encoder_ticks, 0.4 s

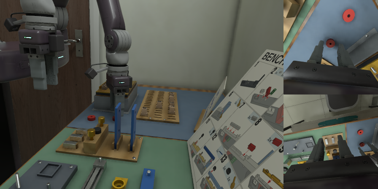R joints -4 -11 30 139 0 21 4, 246 -177 159, 0 0 -100, 1 100 0, 38. L joints -32 36 28 94 0 22 63, 385 -16 35, 0 0 -100, -51 86 0, 40. Torso joints 708. Base. Camera 537 -627 292, -11 95 -30, 99 13 5
2004,1927,2393,3635,2051,2286,2093,38,1680,2457,2364,3122,2047,2299,2769,40,708,0,0,2048

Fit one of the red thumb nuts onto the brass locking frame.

2004,1927,2393,3635,2051,2286,2093,38,1677,2475,2373,3113,2038,2278,2781,40,708,0,0,2048
